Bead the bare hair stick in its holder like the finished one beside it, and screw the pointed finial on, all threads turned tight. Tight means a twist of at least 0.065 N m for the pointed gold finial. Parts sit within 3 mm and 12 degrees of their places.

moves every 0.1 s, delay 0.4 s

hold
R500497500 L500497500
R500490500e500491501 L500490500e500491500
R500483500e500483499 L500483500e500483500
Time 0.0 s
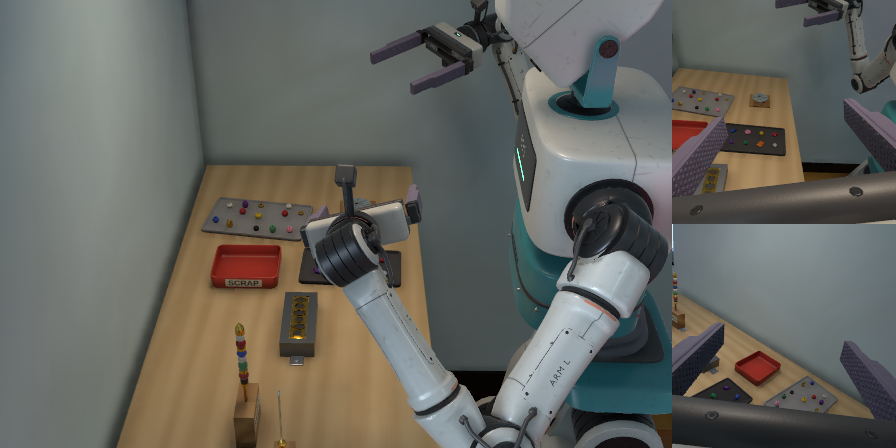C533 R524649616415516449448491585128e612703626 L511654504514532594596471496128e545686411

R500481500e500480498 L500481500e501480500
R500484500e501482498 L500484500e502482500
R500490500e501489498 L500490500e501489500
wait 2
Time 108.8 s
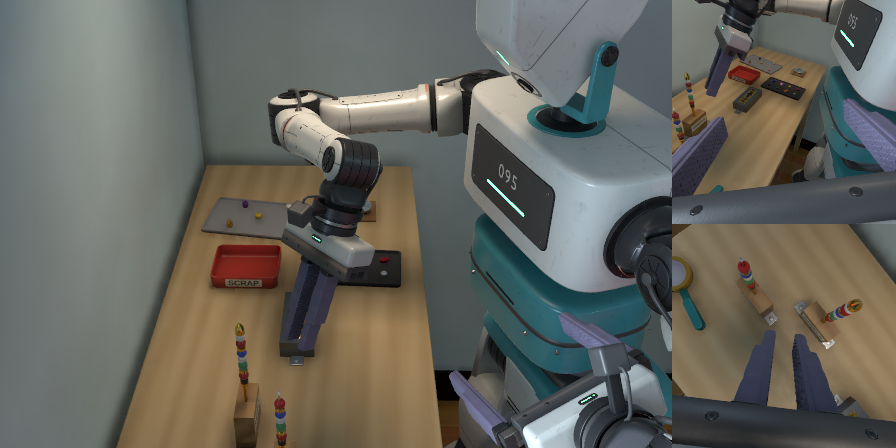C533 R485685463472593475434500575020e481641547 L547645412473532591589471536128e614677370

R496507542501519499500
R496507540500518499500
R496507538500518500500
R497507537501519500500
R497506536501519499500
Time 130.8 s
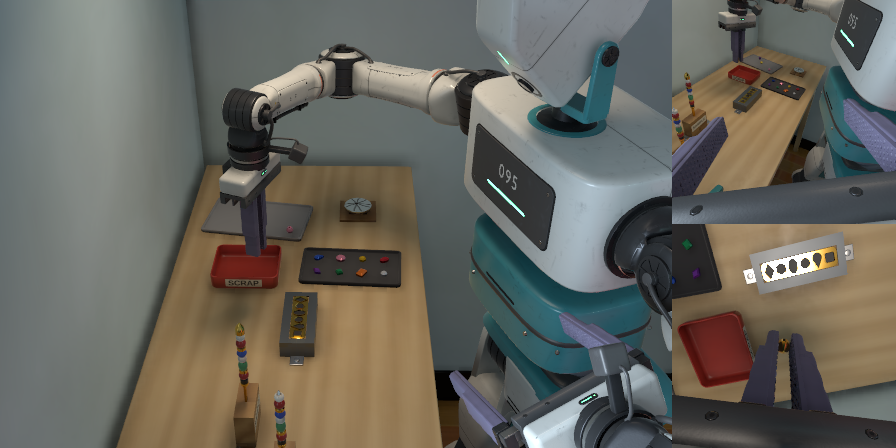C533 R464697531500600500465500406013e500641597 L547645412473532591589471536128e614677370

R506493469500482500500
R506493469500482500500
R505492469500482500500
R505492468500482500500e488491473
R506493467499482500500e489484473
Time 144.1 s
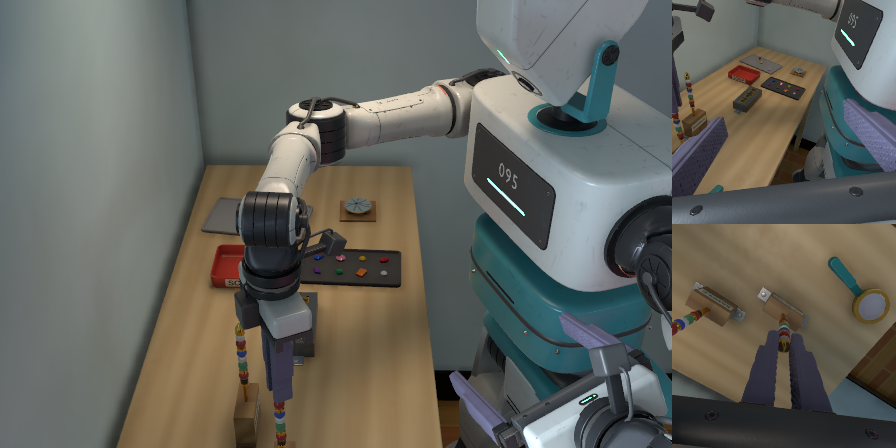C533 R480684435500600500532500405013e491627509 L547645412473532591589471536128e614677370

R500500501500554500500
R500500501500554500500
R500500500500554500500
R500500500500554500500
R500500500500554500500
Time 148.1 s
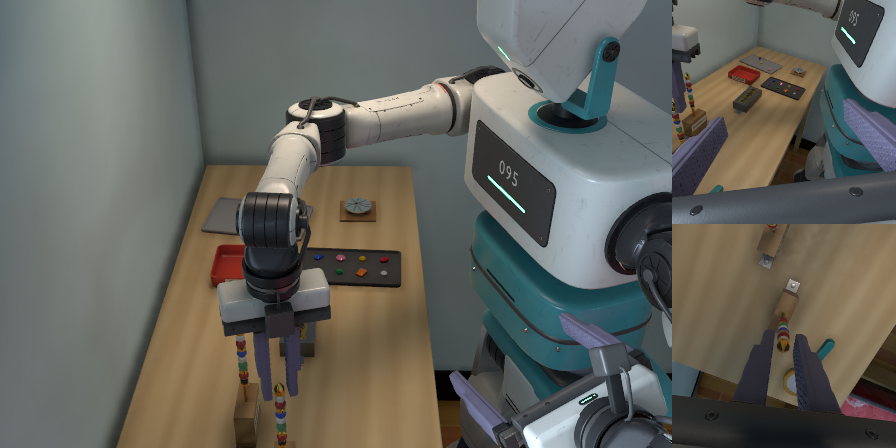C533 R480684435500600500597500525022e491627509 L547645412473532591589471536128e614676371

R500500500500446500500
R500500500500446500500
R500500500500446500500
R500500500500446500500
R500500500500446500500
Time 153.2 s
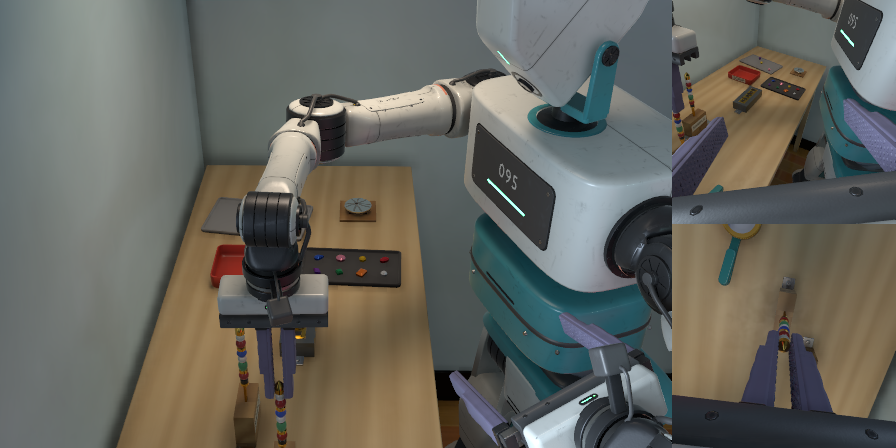C533 R480684435500600500400500509012e491626509 L547645412473532591589471536128e614677370

R500500500500555500500
R500500500500555500500
R500500500500554500500
R500500500501554500500
R500500500501554500500
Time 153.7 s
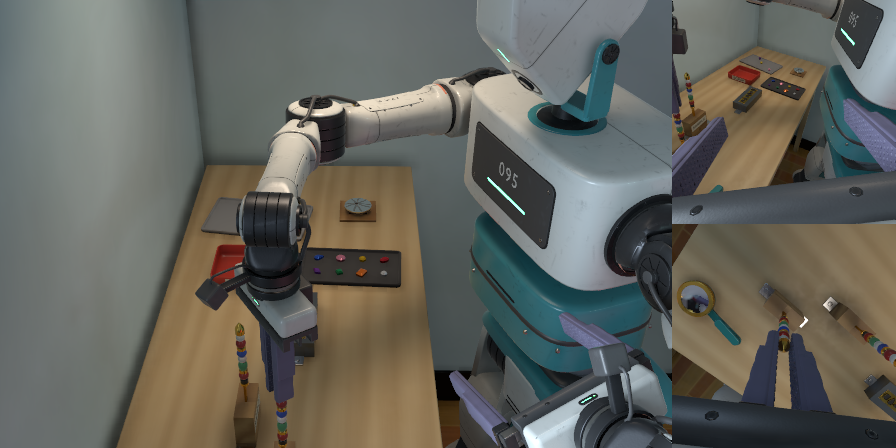C533 R480684435500600500457500590012e491627509 L547645412473532591589471536128e614677370

R500500500500554500500e500502499
R500500501500554500500
R500500500500554500500
R501500500500542500500
R501500500500519500500
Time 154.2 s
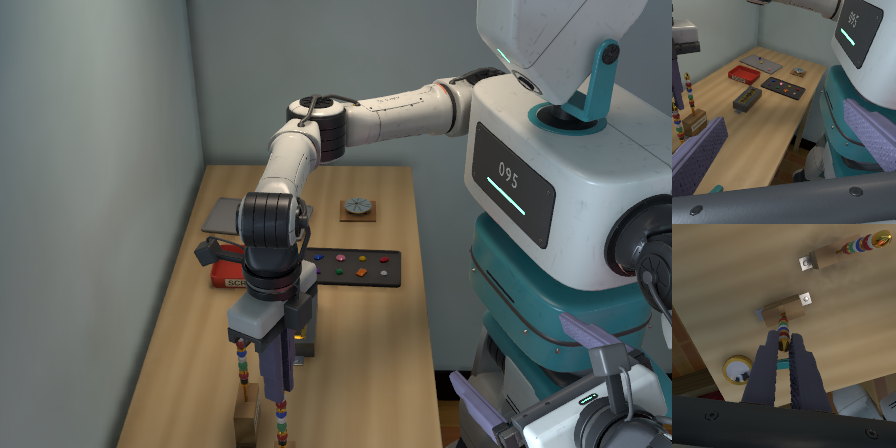C533 R480684435500600500557500582012e491626509 L547645412473532591589471536128e614677370

R500500500500504500500
hold
hold
R500500500500500500510
R500500500500500500509
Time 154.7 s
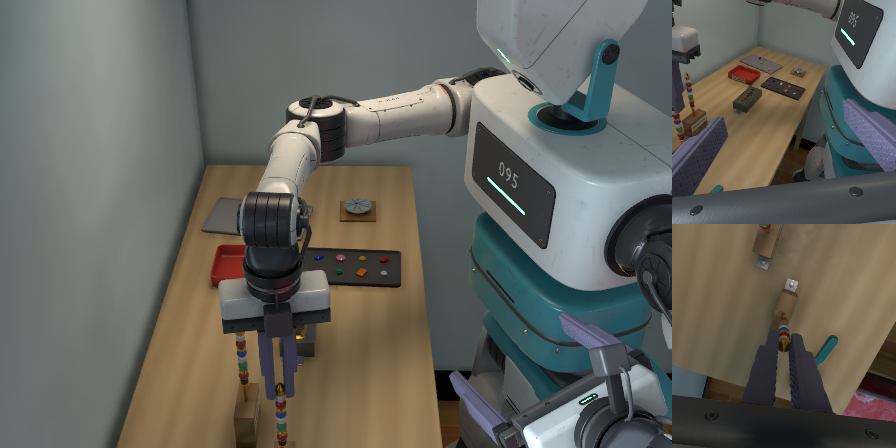C533 R480684435500600500599500517012e491627509 L547645412473532591589471536128e614677370

hold
hold
hold
hold
R500500500500496500500
R500500500500488500500
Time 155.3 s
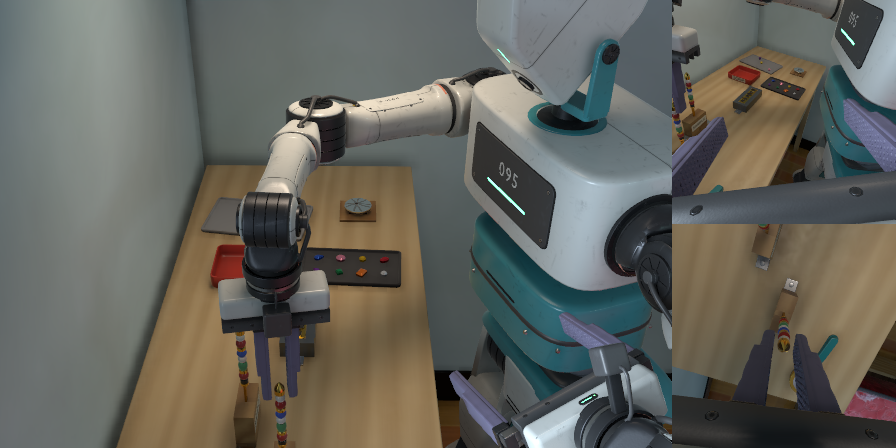C533 R480684435500600500599500517021e491627509 L547645412473532591589471536128e614677370

R500500500500475500500
R500500500500459500500
R500500500500449500500
R500500500500446500500
R500500500500446500500
R500500500500446500500
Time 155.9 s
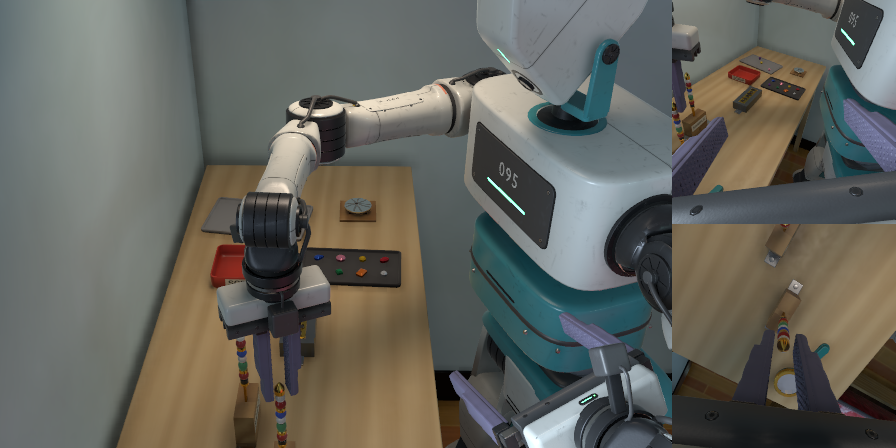C533 R480684435500600500590500544021e491627509 L547645412473532591589471536128e614677370

R500500500500446500500
R500500500500446500500
R500500500500446500500
R500500500500446500500
R500500500500446500500
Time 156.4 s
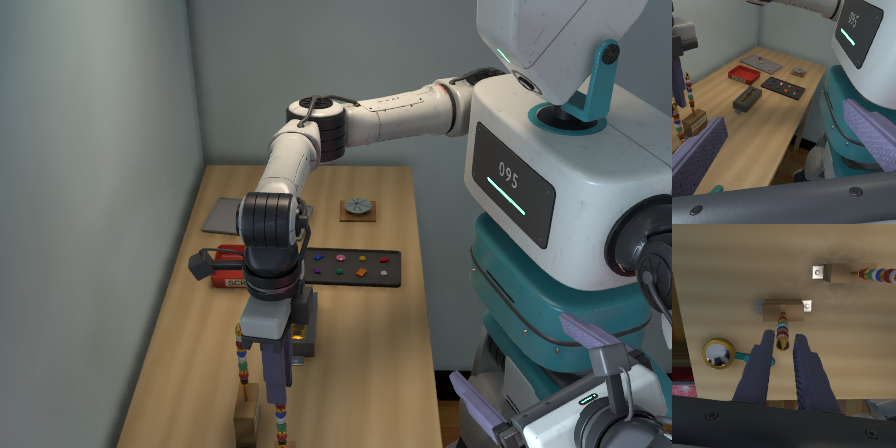C533 R480684435500600500508500600021e491627509 L547645412473532591589471536128e614677370

R500500500500446500500
R500500500500446500500
R500500500500446500500
R500500500500446500500
R500500500500446500500
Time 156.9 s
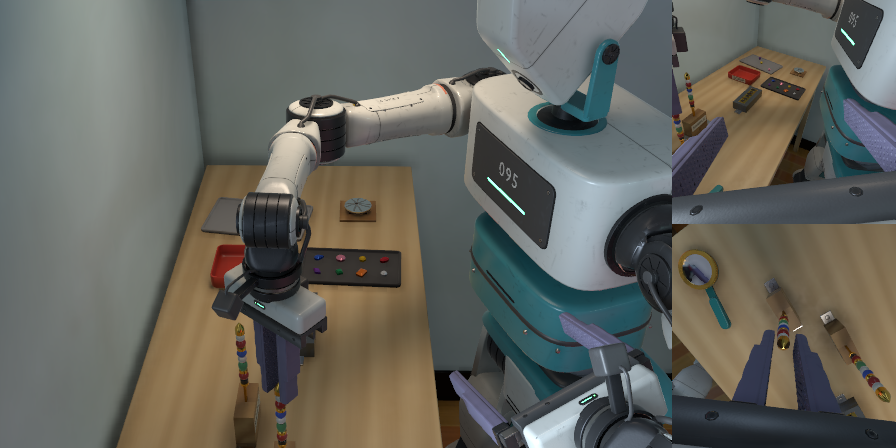C533 R480684435500600500418500557021e491626509 L547645412473532591589471536128e614677370

R499500500500446500500
R499500500500446500500
R500500500500446500500
R500500500500446500500
R500500500501446500500
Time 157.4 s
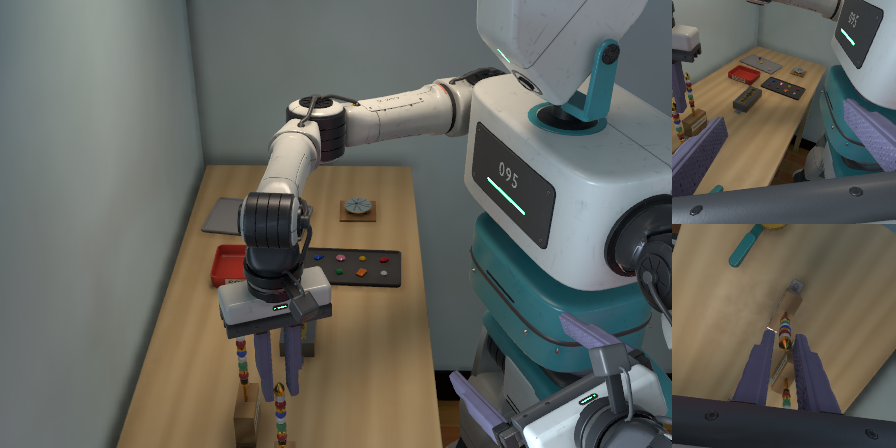C533 R480684435500600500405500467021e491626509 L547645412473532591589471536128e614677370

R500500500501446500500
R500500500500446500500
R500500500500446500500
R500500500500446500500
R500500500501446500500
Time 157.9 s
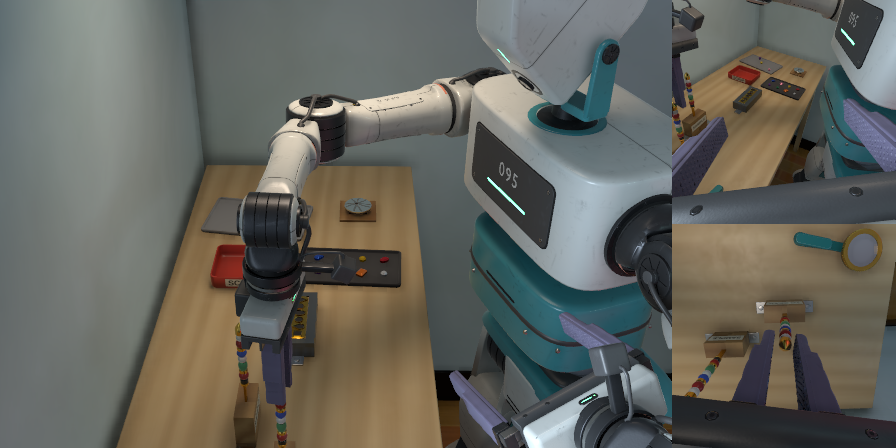C533 R480684435500600500491500400021e491626509 L547645412473532591589471536128e614677370

R500500500501458500500
R500500500500480500500
hold
hold
R500500500500500500479
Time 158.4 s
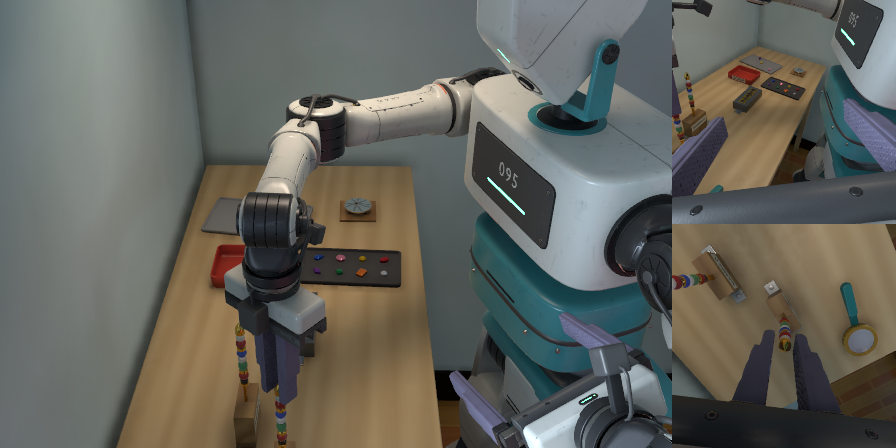C533 R480684435500600500580500440021e491626509 L547645412473532591589471536128e614677370

hold
hold
hold
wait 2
R500500500500505500500
R500500500500512500500
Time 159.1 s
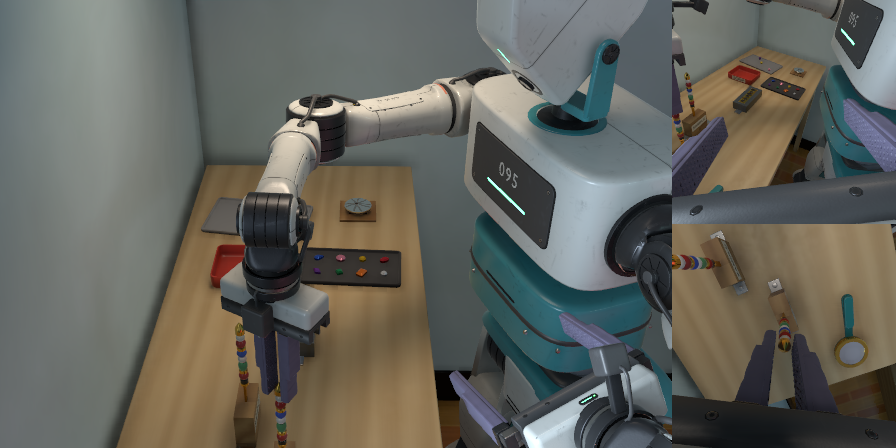C533 R480684435500600500586500448013e491626509 L547645412473532591589471536128e614677370

R500500500500525500500
R500500500500541500500
R500500500500551500500
R500500500500554500500
R500500500500554500500
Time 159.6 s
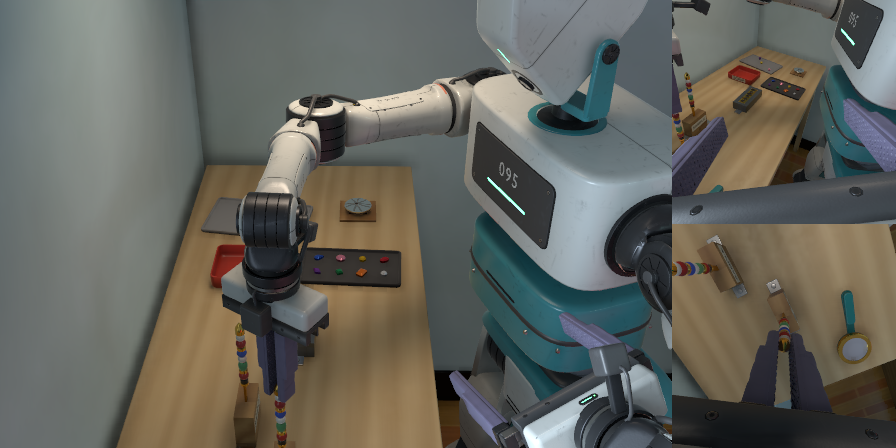C533 R480684435500600500581500441012e491626509 L547645412473532591589471536128e614677370

R500500500500554500500e500502498
R500500500500554500500
R500500501500554500500
R500500501500554500500
R500500500500554500500
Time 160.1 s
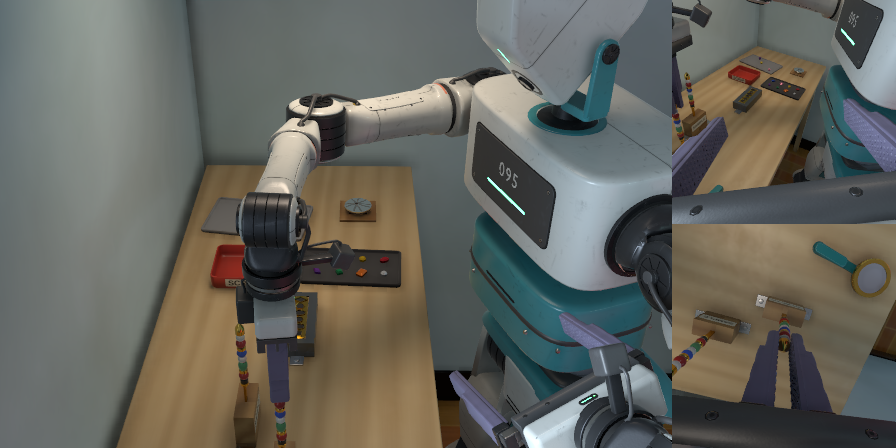C533 R480684435500600500501500400012e491626509 L547645412473532591589471536128e614677370

R501500500500554500500
R501500500500554500500
R500500500500554500500
R500500500500555500500
R500500500500555500500
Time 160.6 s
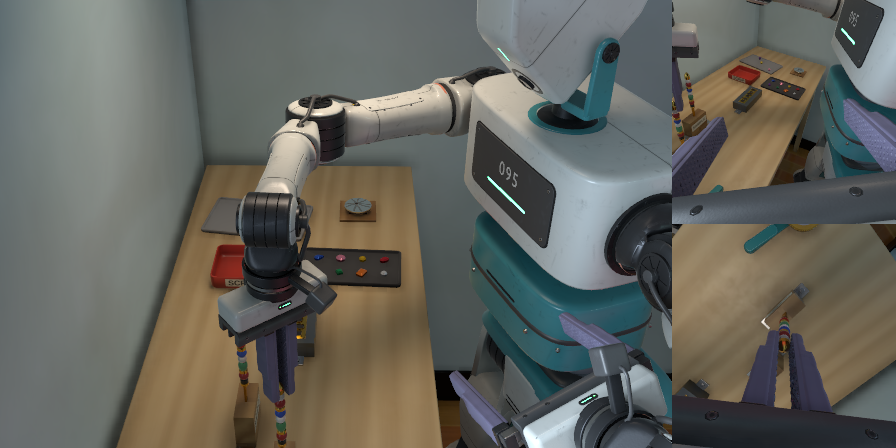C533 R480685435500600500414500449012e491626509 L547645412473532591589471536128e614677371

R500500500500554500500e500503499
R500500500500554500500
R500500500500554500500
R500500500500554500500
R500500500500554500500
